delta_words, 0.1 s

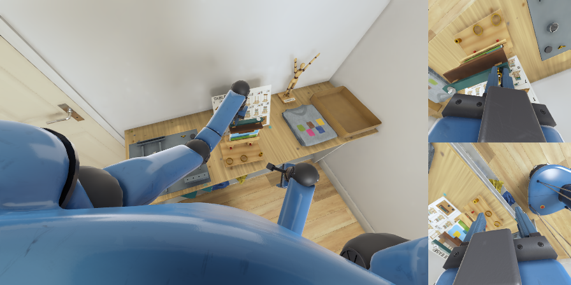R 309 704 205, 8 97 24, -22 25 -94, 66. L 110 681 504, 0 100 0, -92 0 39, 12. Base. Camera 1734, 0 88 48, 100 0 0

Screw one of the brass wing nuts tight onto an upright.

R right 0 L right 0 tipaway 0 open 29 B500500500
